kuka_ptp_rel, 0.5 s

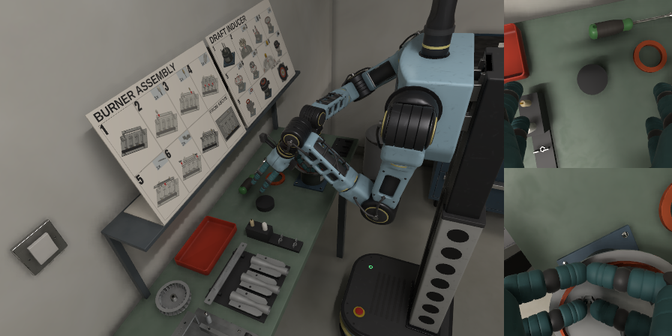R joints 49 16 -76 102 50 -94 106, 374 22 85, 4 6 -100, 88 -47 0, 0, tips 19 -7 107, 19 6 107, -19 9 109, -19 -8 109. L joints 2 -6 -3 134 0 -107 78, 447 186 184, 48 -12 -87, -25 -97 0, 112, tips 19 66 131, 19 -66 131, -19 -66 131, -19 66 132. Torso joints 782. Base. Camera 49 920 876, 42 -66 -62, -89 -44 -13

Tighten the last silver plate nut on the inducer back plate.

R: PTP_REL {A1 1.29, A2 0.35, A3 -1.37, A4 0.16, A5 2.07, A6 1.23, A7 -11.86}
R: GRIP(11.7)
R: SET_thumb({thumb_x 0.0, thumb_y -3.1, thumb_z 1.5})
R: SET_index({index_x 0.0, index_y 4.1, index_z 1.9})
R: SET_middle({middle_x 0.0, middle_y 5.6, middle_z 1.8})
R: SET_ring({ring_x 0.0, ring_y -5.8, ring_z 1.8})
